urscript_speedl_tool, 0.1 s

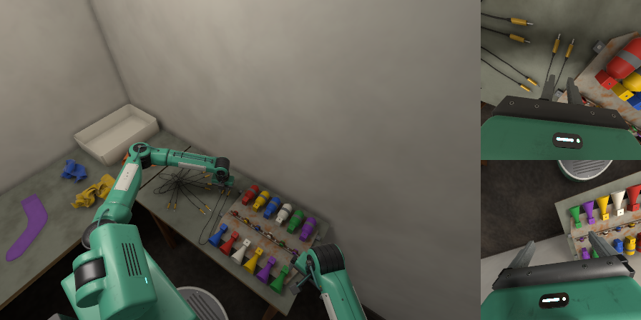R 227 825 198, 0 100 0, -73 0 69, 110. L -74 1065 698, 0 100 -1, 98 -1 -19, 25. Base. Camera 1145, 1 76 66, 100 -1 0

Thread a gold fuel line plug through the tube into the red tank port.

speedl(in_tool([0.000, 0.000, 0.000, 0.00, 0.00, 0.00]), a=5) # right
rq_move(0) # right
speedl(in_tool([0.087, 0.020, 0.175, -0.03, 0.02, 0.39]), a=5) # left
rq_move(198) # left
set_base([0.000, 0.000, 0.00])
